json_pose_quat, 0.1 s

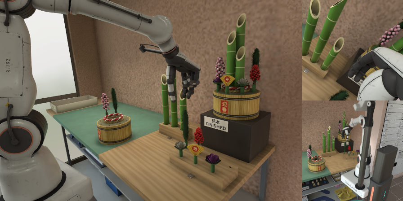R 593 -206 290, 0 2 -100, 99 -16 0, 63, tips 21 24 177, 34 109 178, 9 109 178, -14 57 93, -30 56 85. Base. Camera -79 -586 461, 76 61 -23, 61 -79 -7
{"arm": {"position": [0.593, -0.206, 0.290], "rotation": [0.009, -0.761, -0.649, -0.008], "gripper": 0.063, "thumb": [0.021, 0.024, 0.177], "index": [0.034, 0.109, 0.178], "middle": [0.009, 0.109, 0.178], "ring": [-0.014, 0.057, 0.093], "little": [-0.030, 0.056, 0.085]}, "base": [0.000, 0.000, 0.000]}

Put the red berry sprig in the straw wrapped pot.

{"arm": {"position": [0.589, -0.253, 0.264], "rotation": [0.005, -0.788, -0.615, -0.003], "gripper": 0.064, "ring": [-0.014, 0.056, 0.093]}}
